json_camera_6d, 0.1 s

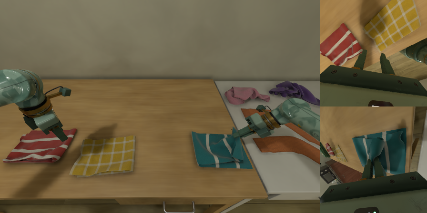R 337 129 612, -63 55 55, 78 46 44, 7. L -351 95 494, -1 71 71, 70 50 -50, 39. Base. Head 0 45. Camera 1409, 0 -71 -71
{"right": {"position": [0.337, 0.129, 0.612], "rotation": [0.013, -0.702, 0.712, 0.776, 0.456, 0.435], "gripper": 0.007}, "left": {"position": [-0.351, 0.095, 0.494], "rotation": [0.709, -0.495, 0.501, 0.705, 0.504, -0.499], "gripper": 0.039}, "base": [0.000, 0.000, 0.000], "head": [0.000, 0.784]}

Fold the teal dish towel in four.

{"right": {"position": [0.344, 0.144, 0.626], "rotation": [0.014, -0.703, 0.712, 0.808, 0.427, 0.406], "gripper": 0.006}, "left": {"position": [-0.351, 0.095, 0.494], "rotation": [0.709, -0.495, 0.501, 0.705, 0.504, -0.499], "gripper": 0.039}, "base": [0.000, 0.000, 0.000], "head": [-0.001, 0.785]}
